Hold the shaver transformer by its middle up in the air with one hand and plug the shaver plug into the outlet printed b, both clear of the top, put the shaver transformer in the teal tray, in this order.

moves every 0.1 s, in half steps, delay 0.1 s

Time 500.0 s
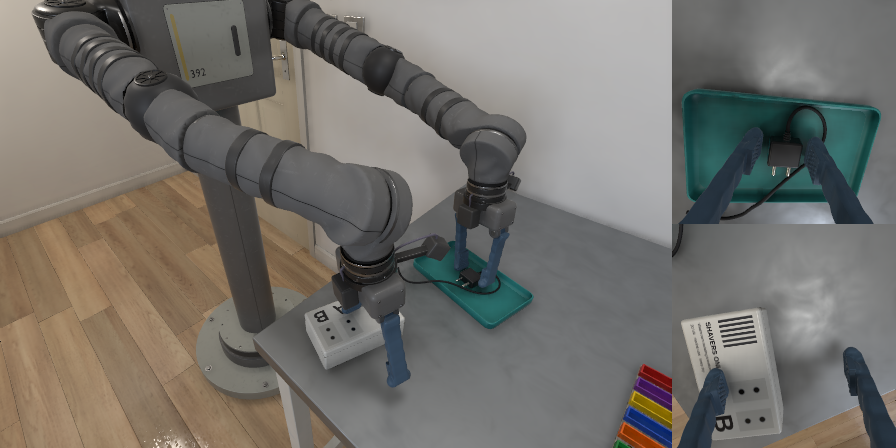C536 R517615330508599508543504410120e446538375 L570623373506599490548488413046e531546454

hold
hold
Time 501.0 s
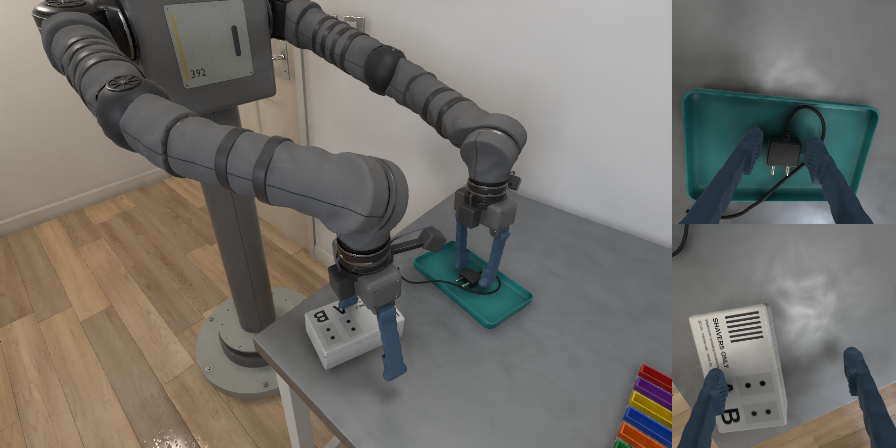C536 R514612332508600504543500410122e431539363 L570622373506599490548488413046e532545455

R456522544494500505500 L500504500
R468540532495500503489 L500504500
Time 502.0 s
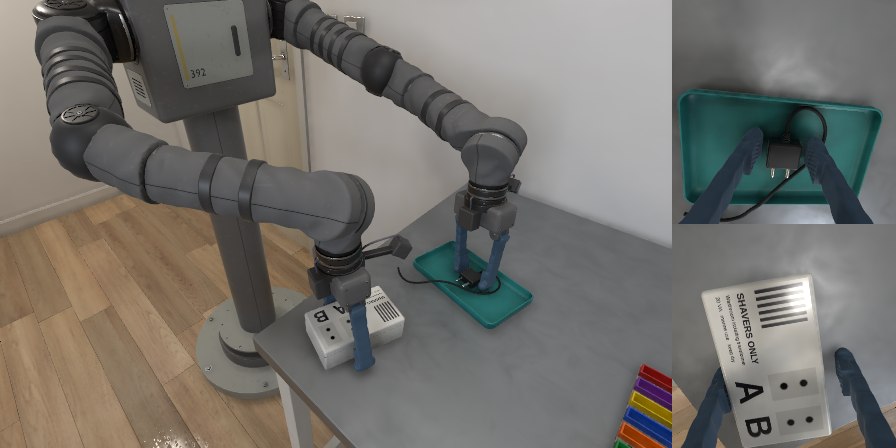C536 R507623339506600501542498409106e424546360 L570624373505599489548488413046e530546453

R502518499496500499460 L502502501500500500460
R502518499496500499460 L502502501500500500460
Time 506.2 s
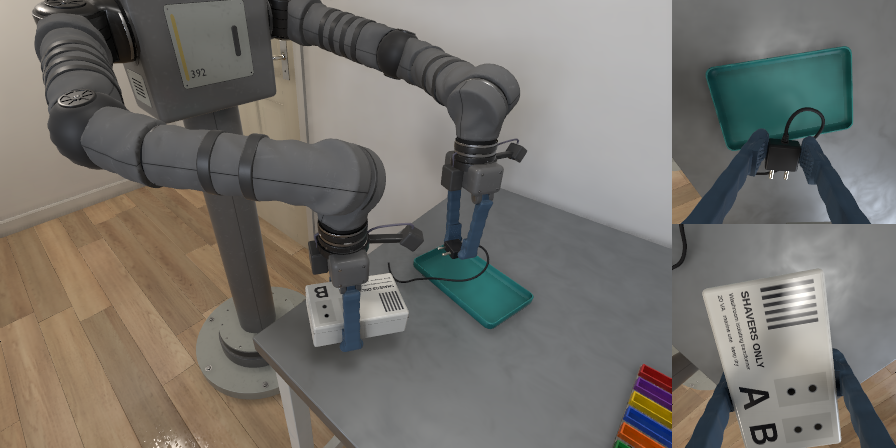C536 R505612340499600506514506401089e426540360 L557601371502599488516488402034e541536461

R496462505508544507500 L431430495498552499500
R496462507508544507500 L431432493495552496500
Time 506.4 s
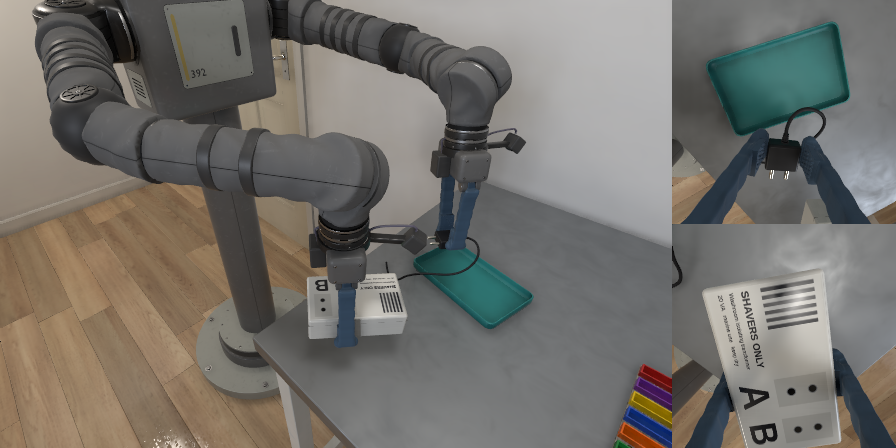C536 R505609341498600509502509400089e427538360 L551595371501599487501487401034e541533462

R494462507510544507500 L434432491490548493500
R493462508510544509500 L434434489485546487500
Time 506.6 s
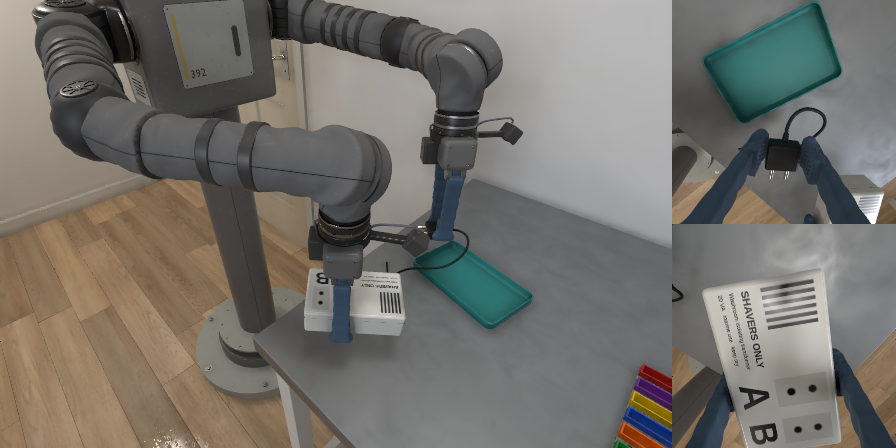C536 R505607341497599511489511401089e428537360 L546590370500599486487486402034e542531463

R491462508510544509500 L436436490480544484500
R493462510510544509500 L438436490476544483500
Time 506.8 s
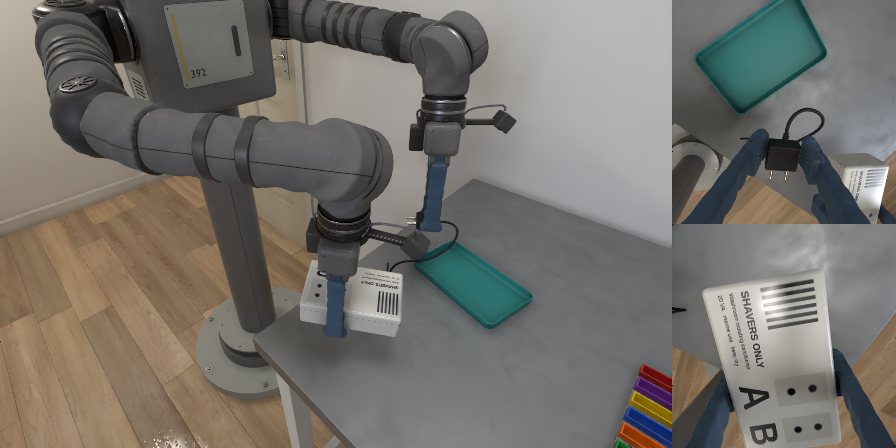C536 R504604342496599515477513404089e428536360 L541585369502598482474483405034e544529465

R491464508508544507500 L440438491474542482500
R491464510508544507500 L441438489474542482500
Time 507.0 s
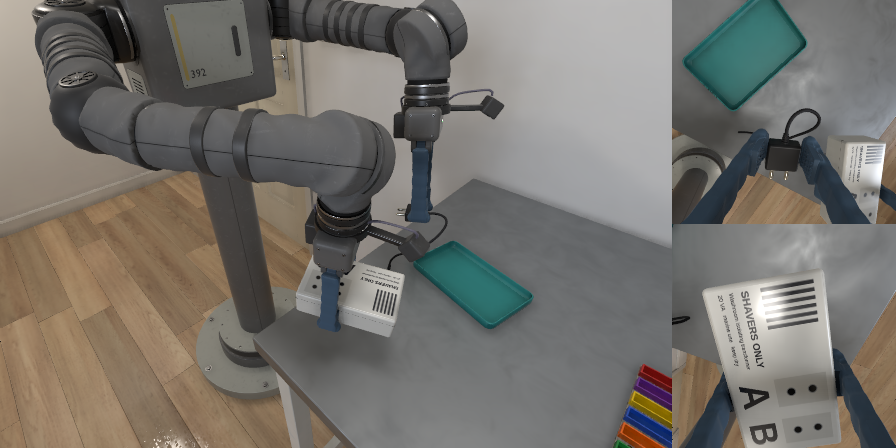C536 R504601343495598518465515408089e428535360 L536580368504597475462478410034e546528467

R491464510508544507500 L441440489472540481500
R493462510510544509500 L443442488473540480500
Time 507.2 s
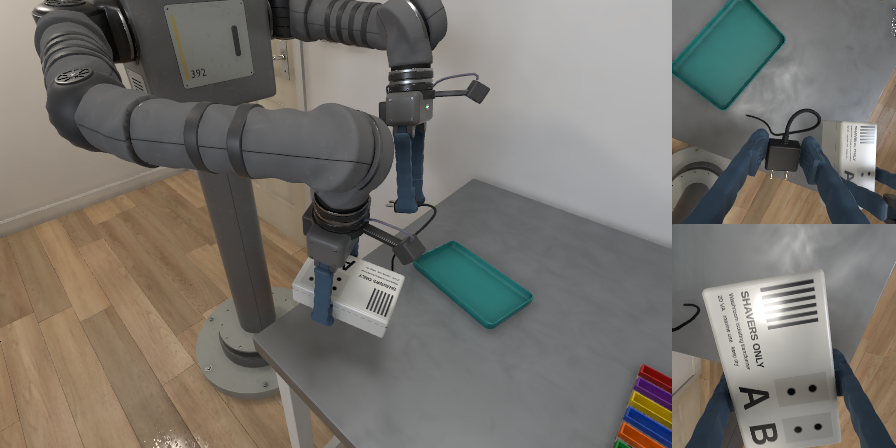C536 R503599343496598520453516413089e427534360 L531575367506594467451474417034e547527469

R493464508510544509500 L445444488472540481500
R494464507510544509500 L445444488473542480500
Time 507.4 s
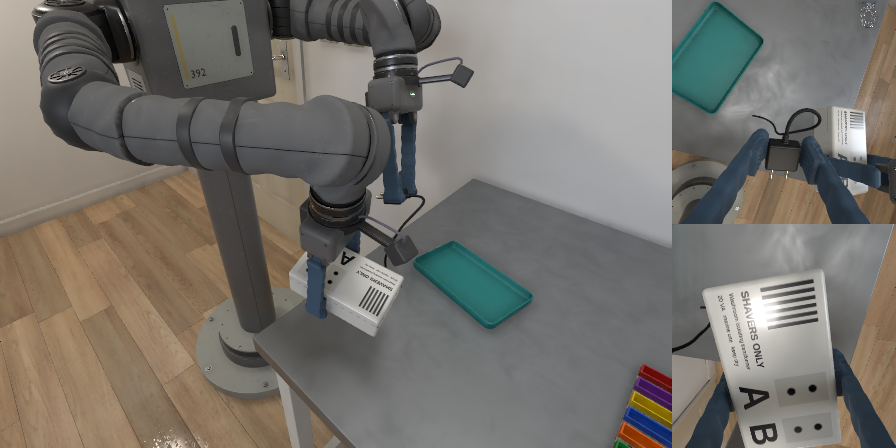C536 R502596344496597524443517420089e427533359 L527570366507591460441471425034e548527471

R494464507508544507500 L447444489472542481500
R494464507508544507500 L446446491473542480500e510506517
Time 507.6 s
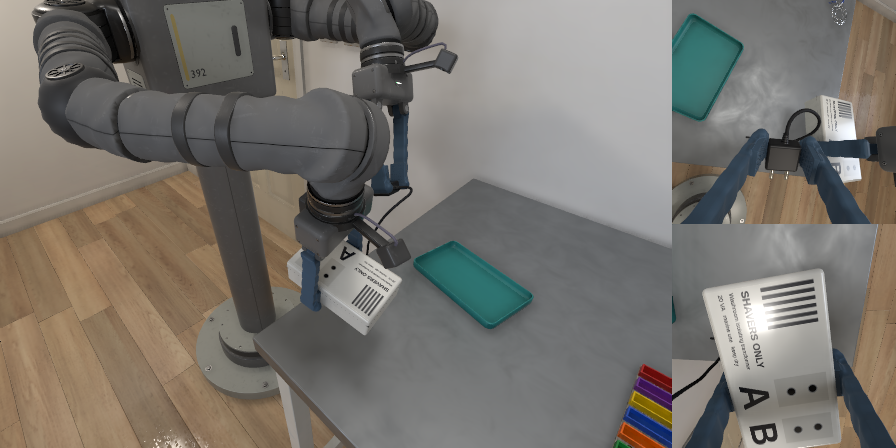C536 R502594345497596527433518428089e426532359 L523566365507587452431470434034e550526473

R496464505508544507500 L447448489472540481500
R497464503510544509500 L449450489473540480500
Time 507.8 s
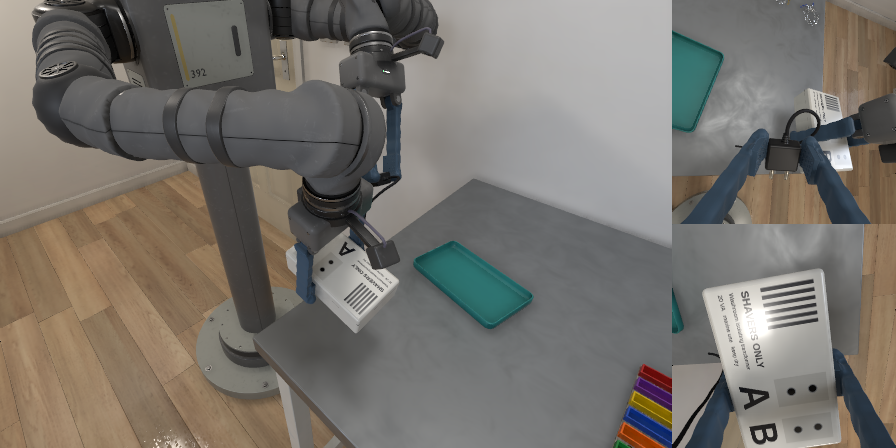C536 R501591345498596529424518437089e425532358 L518562364506583445422469445034e550527474

R499464504510544509500 L449450489472540481500
R499464502508544509500 L451452490473542480500
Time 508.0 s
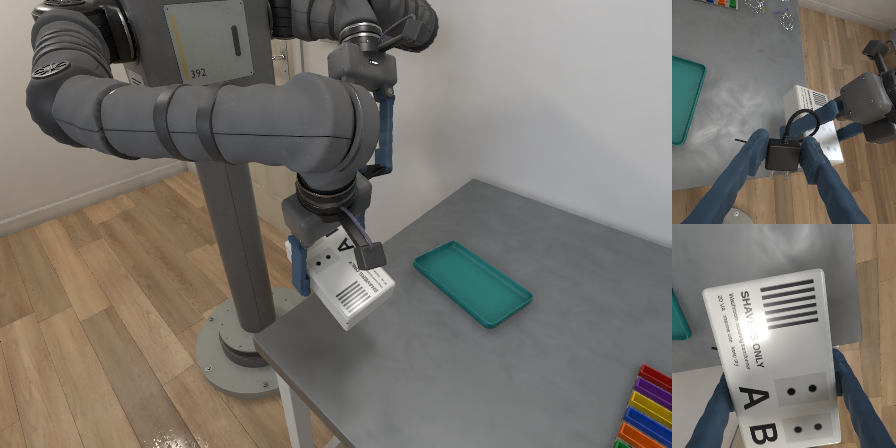C536 R501589346500595532417518448089e425531358 L514558364504579438415470456034e551528475

R499464502508544509500 L451454490473542480500
R502464501508544509500 L453456490473542480500
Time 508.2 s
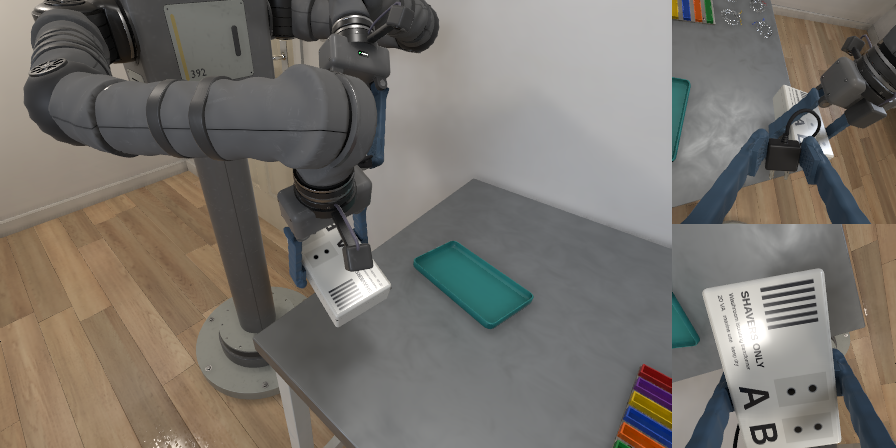C536 R501586346501594534410516459089e424531357 L510554363501574432409472468034e551528476

R502464501508544507500 L455456491472540481500
R502464499508544507500 L455458491472540481500
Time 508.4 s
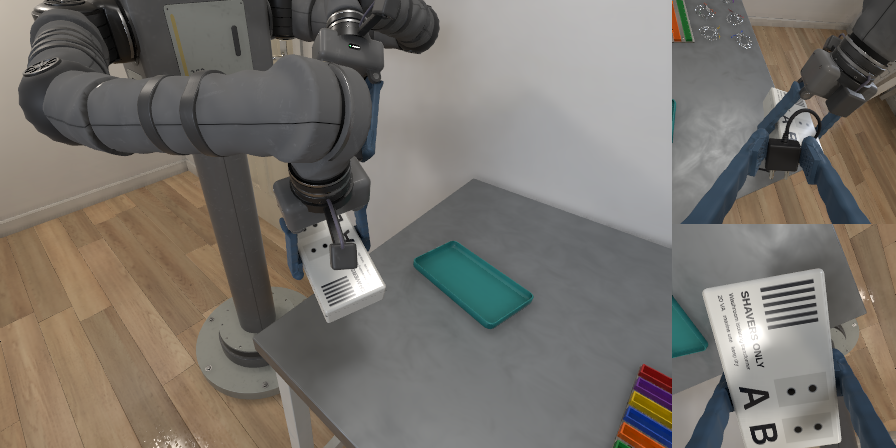C536 R501584346503593536406515470089e423531357 L507550362497569427405476481034e552529477

R500464500508544507500 L455458491472542481500
R500464500510544509500e489506495 L457460492473542480500
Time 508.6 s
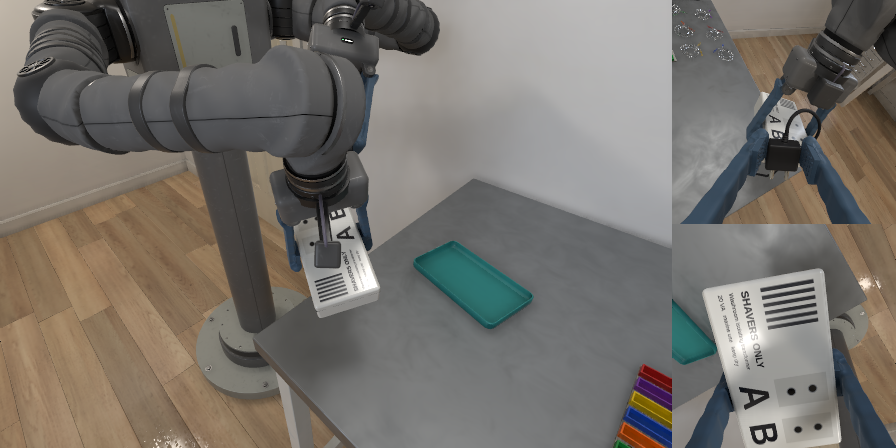C536 R501581346506592538403514482089e422531356 L503547361493563423402480493034e552530478

R499464502510544509500e487508494 L459462492473542480500
R499464502508542509500 L461464491473540480500
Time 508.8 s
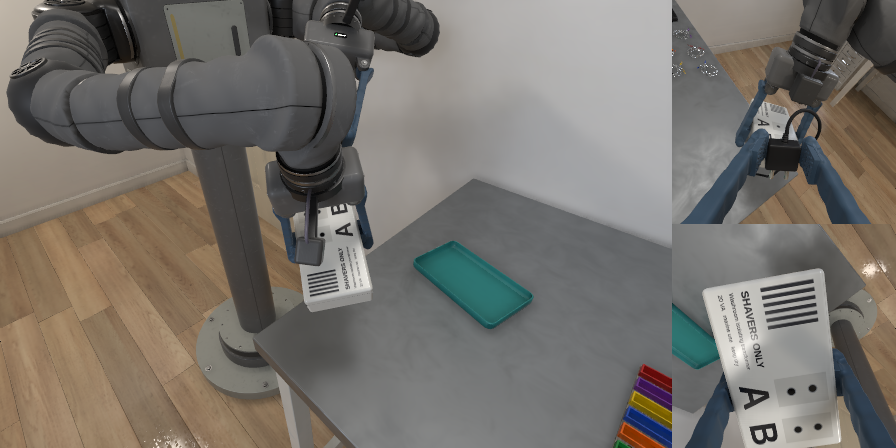C536 R501579346509591540401512495089e421532356 L500544360487558420401486506034e553531479

R498466501508540509500 L465472484476536483500
R498470501507534506500 L472482473477532485500
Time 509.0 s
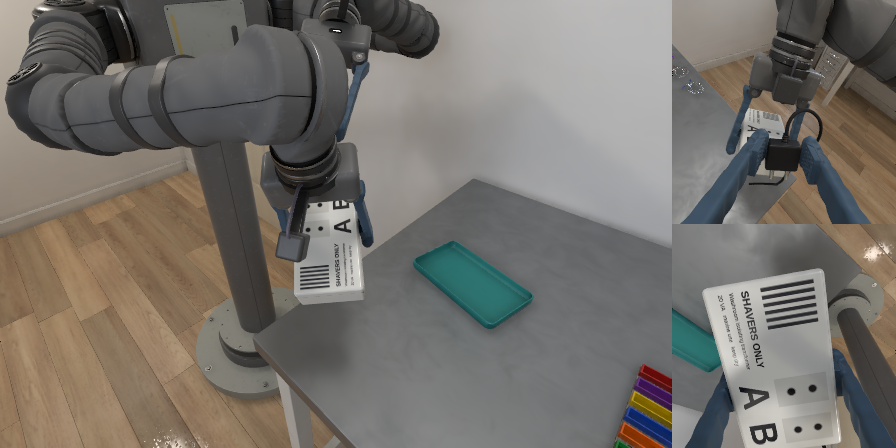C536 R501576346511591541401509507089e420532355 L497541359481553417402492517034e553532480

R497478503505526504500 L483500458484524489500
R499484502503518503500 L494516442488518492500
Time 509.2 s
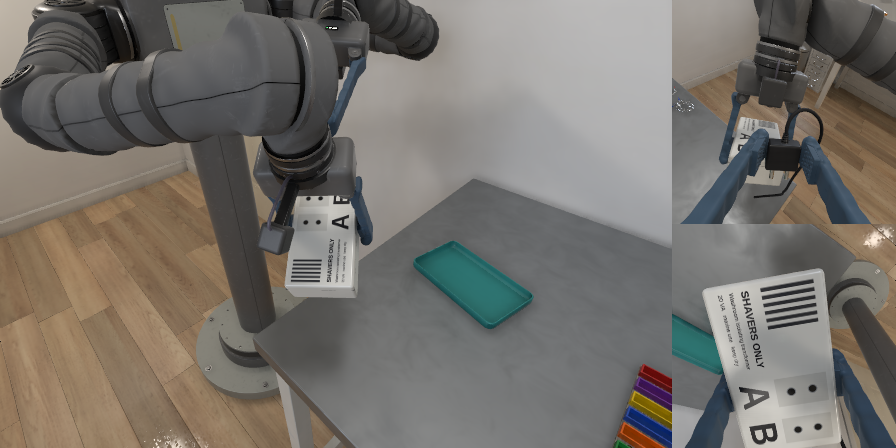C536 R501574346513590541402507517089e418533355 L494540357476549416404498526034e552534479

L502526434
R500492500 L507532433
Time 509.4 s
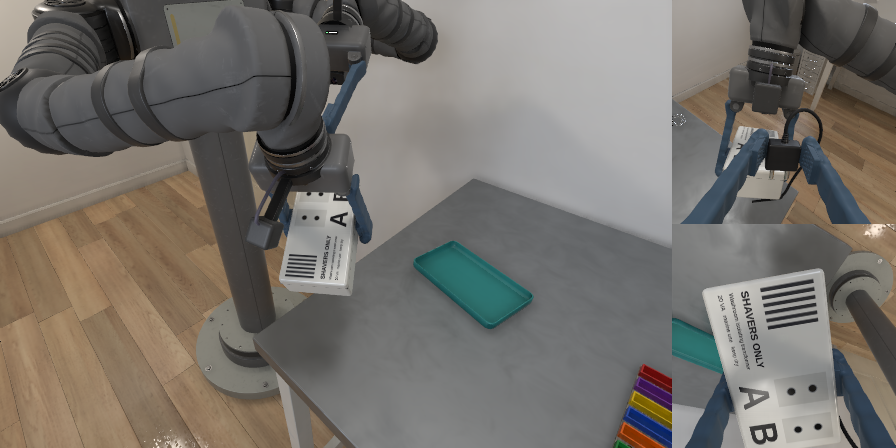C536 R501573347515590542403506522089e418533355 L494541353473547416405500531034e551535476

L509528446
L505522460
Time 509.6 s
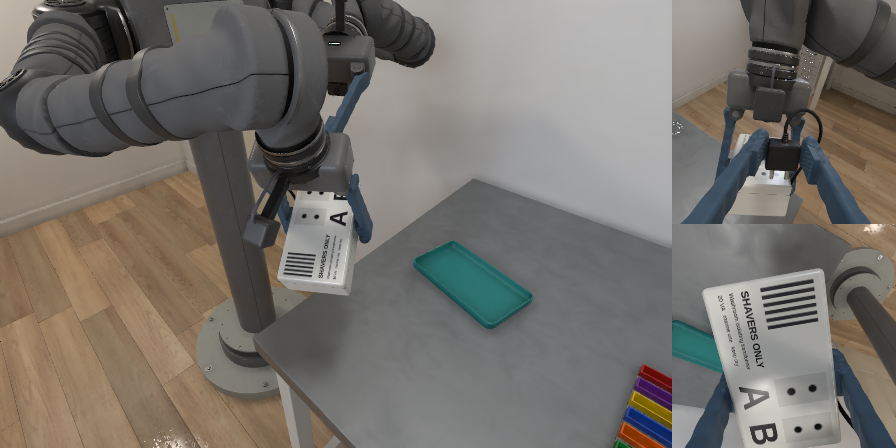C536 R501573347515590542403506523089e418533355 L495544347472547416405501532034e549537473

L505512476
hold
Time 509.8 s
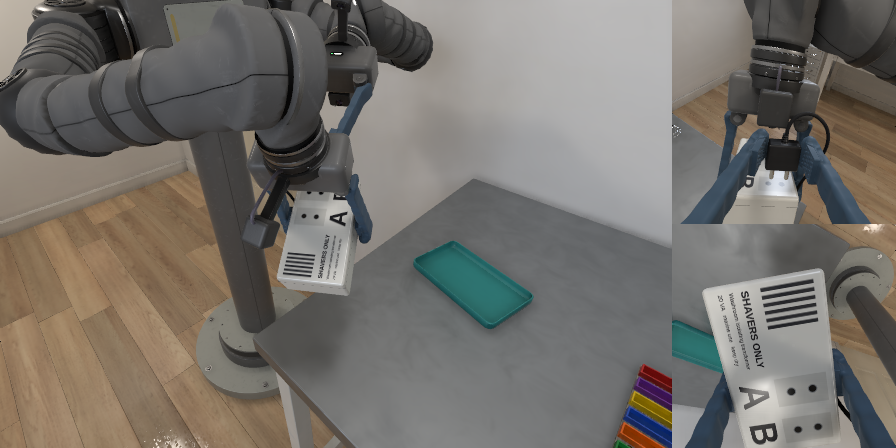C536 R501573346515589543403505523089e418532355 L495545345472546416406501533034e548538472

hold
hold
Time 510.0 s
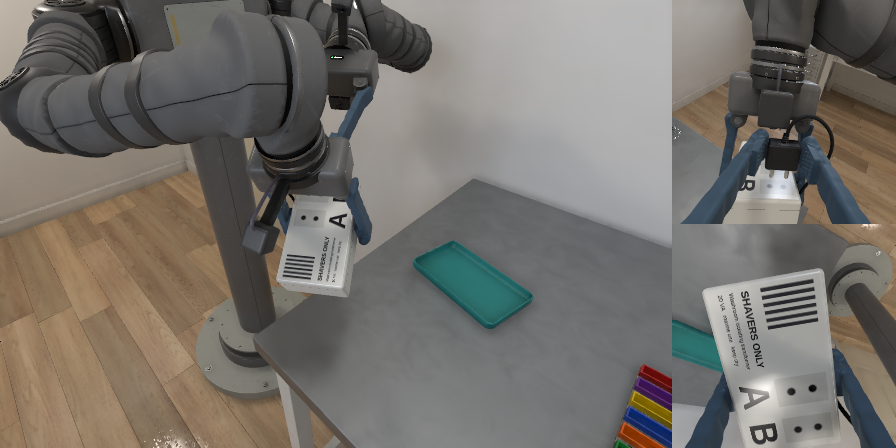C536 R501573346514589544403505523089e418532355 L495545344472546416405501533034e548538472

hold
hold
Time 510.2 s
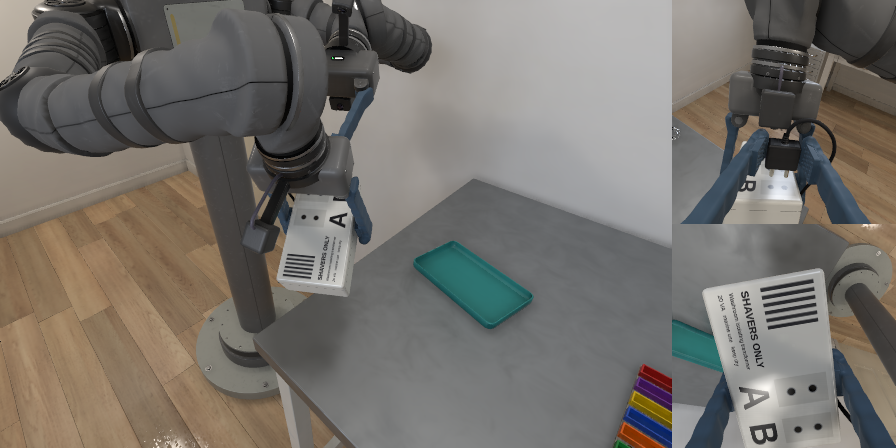C536 R501573346515589544403505523089e418532355 L495545344472546416405501533034e548538472

hold
hold
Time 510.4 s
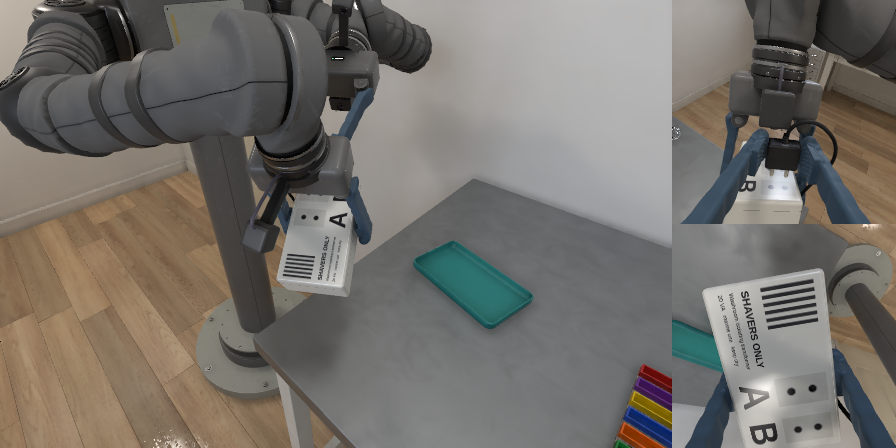C536 R501573346515589544403505523089e418532355 L495545344472546416405501533034e548538472

hold
hold
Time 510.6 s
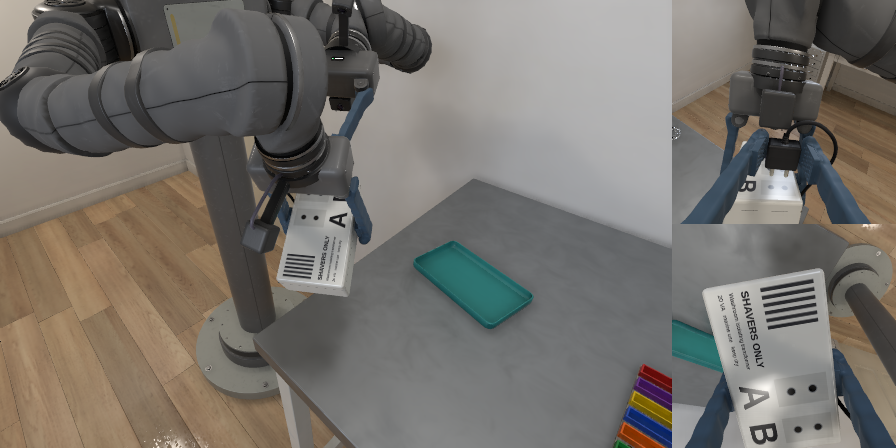C536 R501573346515589544403505523089e418532355 L495546344472546416405501532034e548538472

hold
hold
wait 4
